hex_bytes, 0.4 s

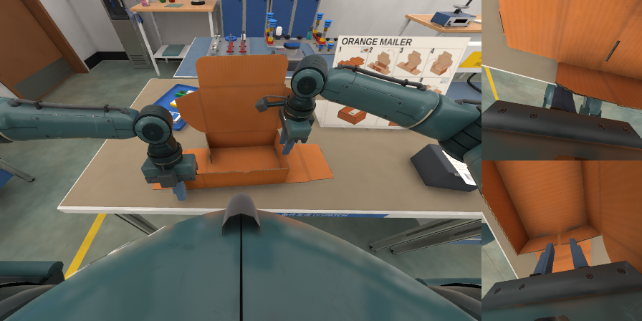R 131 363 342, -1 100 6, -6 -6 100, 31. L -160 411 204, 2 97 -23, 100 -1 7, 0. Base. Head 0 52. Camera 1242, 0 79 62, 100 0 0

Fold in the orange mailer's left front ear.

800800800800800800B5CAE49BD743800800800FF2800800800800800
